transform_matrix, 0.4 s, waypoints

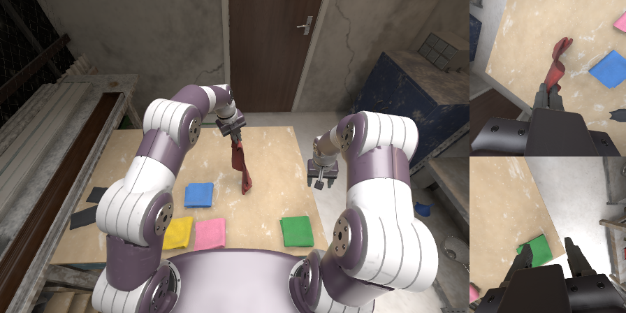R 415 -327 1043, -1 -22 -98, -20 -95 22, 60. L 568 -10 1130, 11 -23 -97, -42 87 -26, 7. Base. Head 0 52. Camera 19 -1 1717, 62 0 -79, 0 -100 0
right matrix: 0.979 -0.202 -0.007 0.415 -0.199 -0.955 -0.221 -0.327 0.038 0.217 -0.975 1.043; gripper: 0.060
left matrix: -0.902 -0.417 0.111 0.568 -0.432 0.871 -0.233 -0.010 0.000 -0.259 -0.966 1.130; gripper: 0.007
base: 0.000 0.000 0.000
head: -0.001 0.906

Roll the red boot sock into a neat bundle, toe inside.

right matrix: 0.979 -0.202 -0.007 0.415 -0.199 -0.955 -0.220 -0.327 0.038 0.217 -0.975 1.080
left matrix: -0.902 -0.416 0.112 0.568 -0.431 0.871 -0.234 -0.011 0.000 -0.259 -0.966 1.166
